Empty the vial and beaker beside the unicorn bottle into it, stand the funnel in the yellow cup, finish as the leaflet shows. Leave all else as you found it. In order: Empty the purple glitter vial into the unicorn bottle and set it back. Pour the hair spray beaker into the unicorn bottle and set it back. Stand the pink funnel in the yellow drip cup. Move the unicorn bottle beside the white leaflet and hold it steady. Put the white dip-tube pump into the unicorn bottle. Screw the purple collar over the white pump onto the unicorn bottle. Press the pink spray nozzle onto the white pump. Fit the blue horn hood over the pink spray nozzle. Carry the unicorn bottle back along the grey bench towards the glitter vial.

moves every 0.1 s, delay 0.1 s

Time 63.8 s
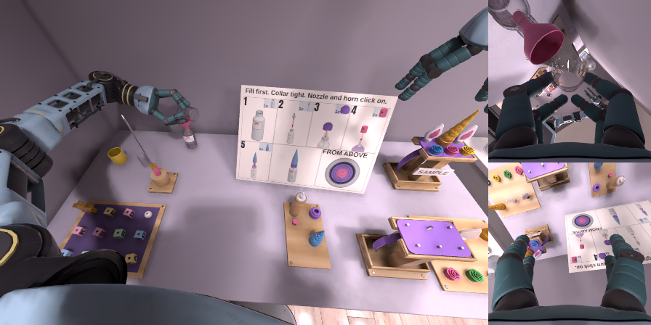C552 R590553325500600500404500529112t519434631i519566631m481566631r481434631e600514250 L453597370593536494531430564038t519526631i519471631m481490627r481510627e397566297 E517552

L528489474522516519500
L536490465524525516500
L543490455528535515500
L548492446531541515500
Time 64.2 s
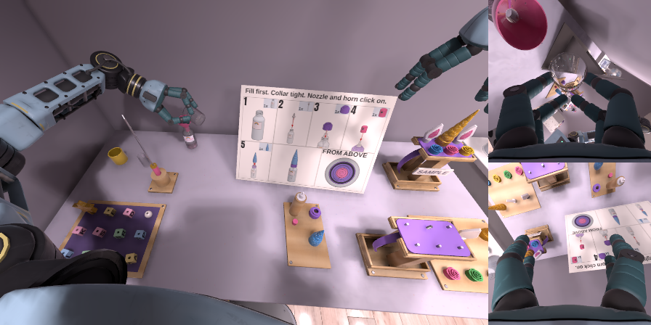C552 R590553325500600500404500529112t519434631i519566631m481566631r481434631e600514251 L460595364581558494555428542038t519526631i519471631m481490627r481510627e392561294 E517552

L550496440535545514500e503491505
L550501436536546512500t500489498i500521494
L549509434537547508500
L548516433536547504500
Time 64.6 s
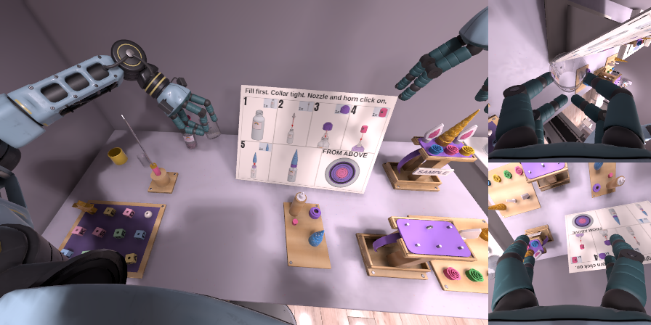C552 R590553325500600500404500529112t519434631i519566631m481566631r481434631e600514251 L475594347565574484573433487038t519526631i519472631m481490627r481510627e392559294 E517552

L546525434534547499500
L544532435532547494500
L542538437530547490500
L540543438528547488500
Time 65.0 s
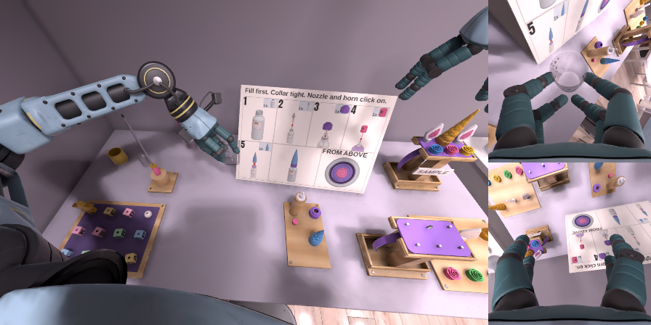C552 R590553325500600500404500529112t519434631i519566631m481566631r481434631e599514251 L489600327555582484554451432038t519526631i519472631m481490627r481510627e393560296 E517552

L538546439527547486500
L536549440525546485500
L534550442524544484500
L530550447522541484500
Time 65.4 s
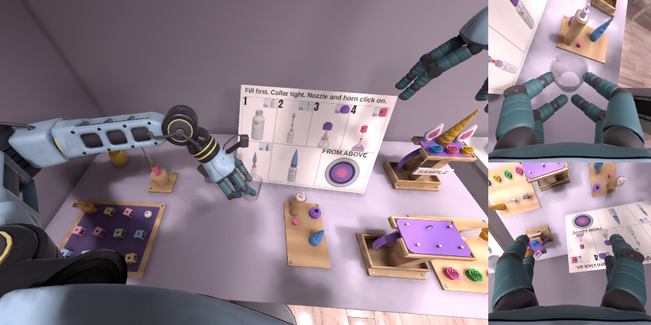C552 R590553325500600500404500529112t519434631i519566631m481566631r481434631e600514251 L501614309557580481506472404038t519526631i519472631m481490627r481510627e396566298 E517552

L524545456519533487500e517525507
L517540467514525490500e516520506
L510533479509515494500
L504527489t500491498i500515496
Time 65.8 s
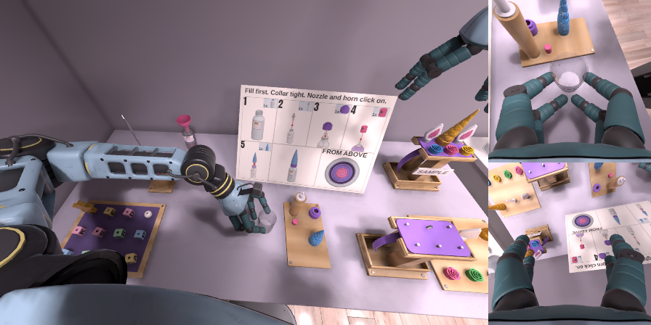C552 R590553325500600500404500529112t519434631i519566631m481566631r481434631e599514251 L509628295560576475467495406038t519526631i519472631m481490627r481510627e401574300 E517552

L501517495t500497499i500505499
Lt500501500i500499500m500499500r500501500
Lt500503500i500497500m500497500r500503500
L500501499t500505500i500495500m500494501r500506501
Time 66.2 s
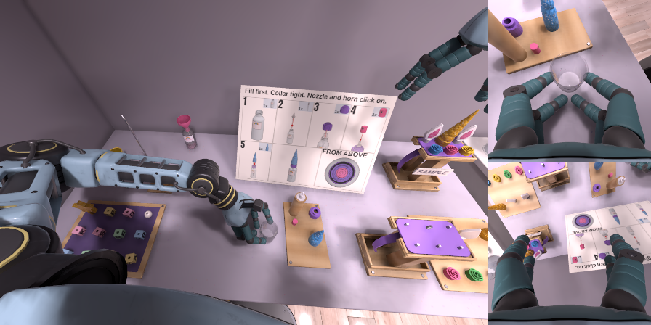C552 R590553325500600500404500529112t519434631i519566631m481566631r481434631e600514251 L511635292560575474460500408040t519527631i519471631m481490627r481510627e403577300 E517552

Lt500512500i500488500m500480503r500520503
Lt500508500i500492500m500479504r500521504
Lt500504500i500497500m500482503r500518503
Lt500499500r500511501
